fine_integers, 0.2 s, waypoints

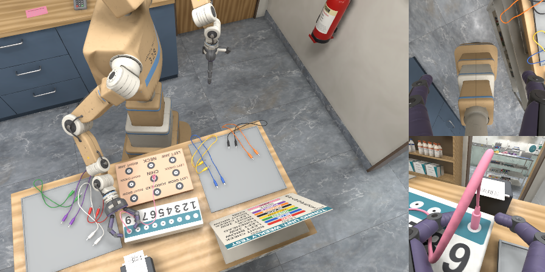R 28 -737 85, 53 -82 -20, -82 -56 9, 46, tips 0 -32 133, 0 32 136. L 346 -19 266, 0 0 -100, 0 -100 0, 126, tips 0 75 146, 0 -74 147. Base. Camera 293 -951 1310, 3 48 -88, 100 1 3
2812,-73673,8482,18279,-8815,14149,4643,0,-3151,13330,0,3152,13567,34643,-1850,26598,-31407,5,16,12610,0,7456,14602,0,-7403,14656,0,0,0

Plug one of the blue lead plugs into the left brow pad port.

2679,-73388,8712,18272,-8808,14159,5934,0,-3871,13778,0,3750,13873,34649,-1876,26593,-31408,7,16,12610,0,7456,14602,0,-7403,14656,0,9,-3
